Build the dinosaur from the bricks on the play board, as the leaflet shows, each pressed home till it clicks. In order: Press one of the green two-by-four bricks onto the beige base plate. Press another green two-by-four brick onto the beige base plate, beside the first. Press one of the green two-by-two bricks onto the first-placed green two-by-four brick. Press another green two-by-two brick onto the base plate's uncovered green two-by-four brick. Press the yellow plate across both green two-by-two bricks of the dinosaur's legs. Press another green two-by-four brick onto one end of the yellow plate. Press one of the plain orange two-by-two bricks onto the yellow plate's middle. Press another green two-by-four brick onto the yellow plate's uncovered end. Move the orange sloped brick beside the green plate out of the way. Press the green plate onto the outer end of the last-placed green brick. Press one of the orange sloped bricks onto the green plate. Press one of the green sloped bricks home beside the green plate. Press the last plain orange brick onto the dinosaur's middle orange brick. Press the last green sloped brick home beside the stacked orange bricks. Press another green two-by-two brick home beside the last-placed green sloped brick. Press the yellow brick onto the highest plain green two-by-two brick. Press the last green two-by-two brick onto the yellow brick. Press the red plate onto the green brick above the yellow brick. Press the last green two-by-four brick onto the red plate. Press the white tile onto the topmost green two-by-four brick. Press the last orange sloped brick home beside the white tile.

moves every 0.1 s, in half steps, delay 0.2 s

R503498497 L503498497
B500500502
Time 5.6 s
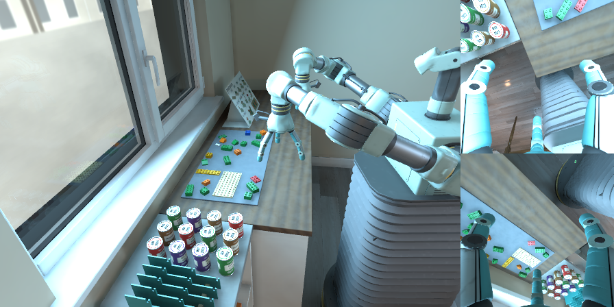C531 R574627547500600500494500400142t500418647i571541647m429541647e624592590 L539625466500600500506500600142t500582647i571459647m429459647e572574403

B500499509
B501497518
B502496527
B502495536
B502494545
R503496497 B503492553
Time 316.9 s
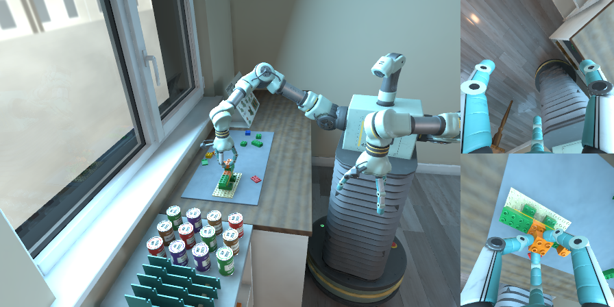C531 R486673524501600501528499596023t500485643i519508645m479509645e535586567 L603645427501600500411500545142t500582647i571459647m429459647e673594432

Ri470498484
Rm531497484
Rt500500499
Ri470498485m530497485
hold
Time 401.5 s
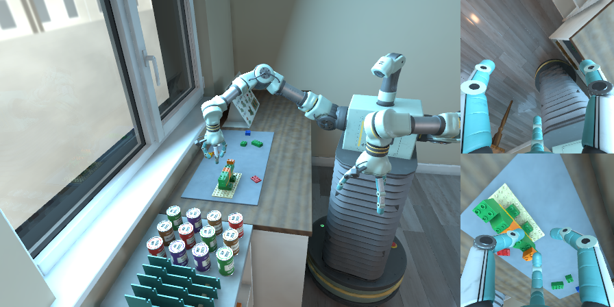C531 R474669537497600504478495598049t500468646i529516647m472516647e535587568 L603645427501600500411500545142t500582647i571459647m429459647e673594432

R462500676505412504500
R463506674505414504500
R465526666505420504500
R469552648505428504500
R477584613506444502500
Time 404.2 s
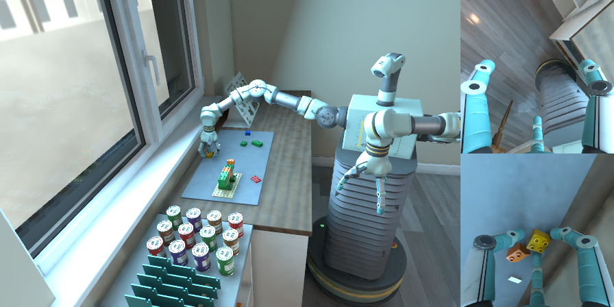C531 R461698591491600502409490541049t500468646i529516647m472516647e533614597 L603645427501600500411500545142t500582647i571459647m429459647e673594432

Rt500503499i495497498m505497498
Rt500507496i486493493m514493493
Rt500515492i476487486m523487486
Rt500521490i470484481m530485481
Rt500519491i471485482
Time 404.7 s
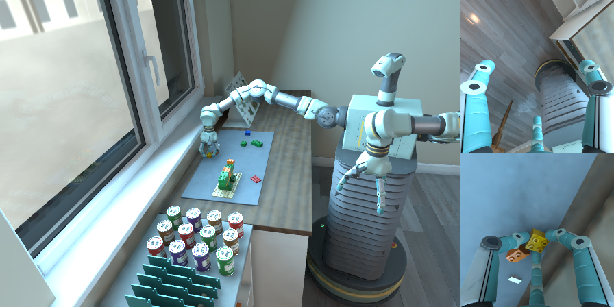C531 R461698591491600502409490541031t500477645i522511646m478510646e533614597 L603645427501600500411500545142t500582647i571459647m429459647e673594432

Ri471486482
hold
hold
R507482485500506500500
R512462466500516500500
R520422428498534499500
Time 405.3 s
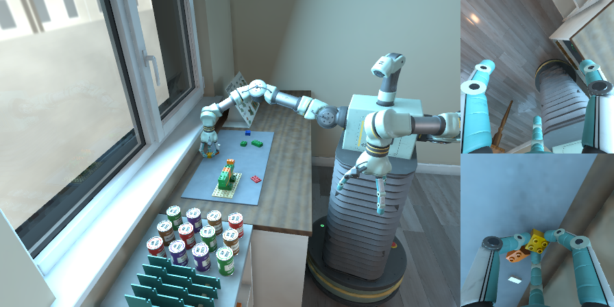C531 R461698590491600502409490541028t500480644i521510645m479509645e533614597 L603645427501600500411500545142t500582647i571459647m429459647e673594432

R528388396498552499500
R536362364498568499500
R541358345498578499500m530488482
R545382335498582499500e502412406
R544414332500584497500
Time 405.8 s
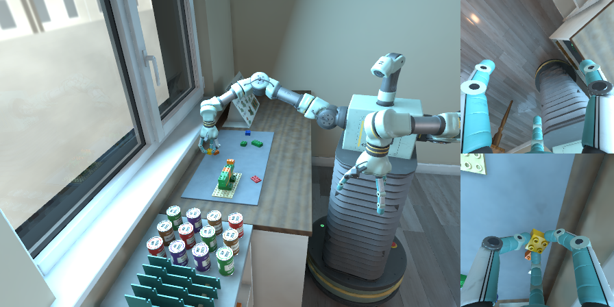C531 R465682575492600504424491564028t500480644i521510645m479509645e535604593 L603645427501600500411500545142t500582647i571459647m429459647e673594432

R546450331501584498500
R546476331501584498500
R546490331502584501500
R547496332502584501500
R546498333500584503500i470487482
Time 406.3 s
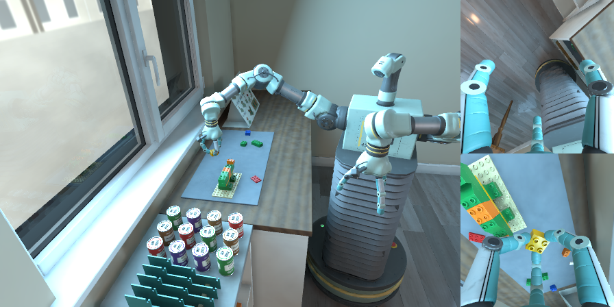C531 R473668544496600509467491594028t500480644i521510645m480510645e535589575 L603645427501600500411500545142t500582647i571459647m429459647e673594432

R545500341500580503500
R539504364500568503500
R530510393502554501500
R520520434502536501500
R511526465
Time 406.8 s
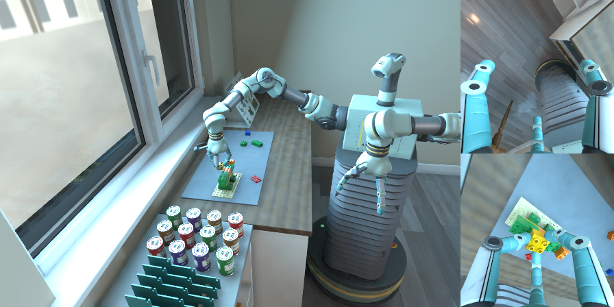C531 R481669514500599511517489598028t500480644i521510645m479510645e534586551 L603645427501600500411500545142t500582647i571459647m429459647e673594432

R506522487
hold
hold
hold
hold
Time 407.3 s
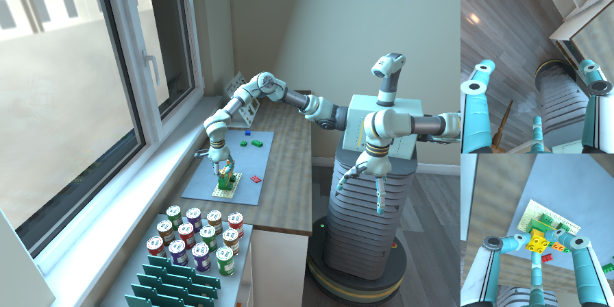C531 R482673508501599512529488595028t500480644i521510645m479510645e533588543 L603645427501600500411500545142t500582647i571459647m429459647e673594432

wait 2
R504500501497500500500
R504502501496502502500t500517491i470488481m531488482
R506506502
R504506501
R503508503
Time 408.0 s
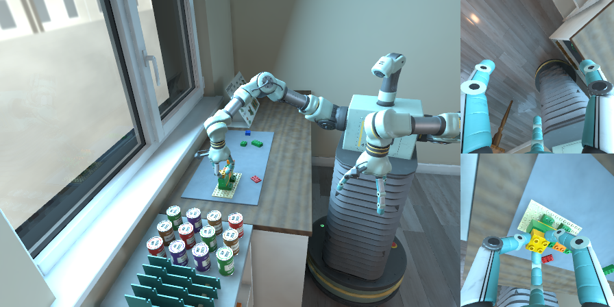C531 R482674508501599511529489595028t500480644i520510645m479510645e533589544 L603645427501600500411500545142t500582647i571459647m429459647e673594432

R504508501
R504506501
hold
hold
hold
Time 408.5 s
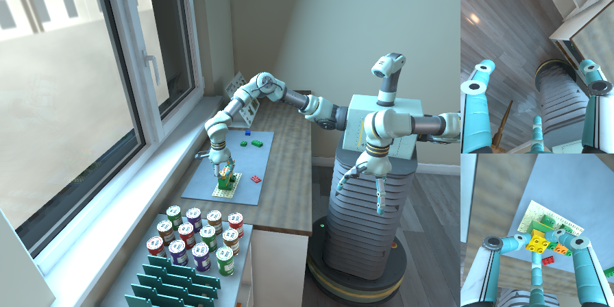C531 R482675508500599510530490595028t500481644i521511645m480510645e533589544 L603645427501600500411500545142t500582647i571459647m429459647e673594432

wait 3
R504506501
R504510501t500516492i469488481m531488481
R504514501
R503518503
R503518503
hold
hold
Rt500515492m530489482
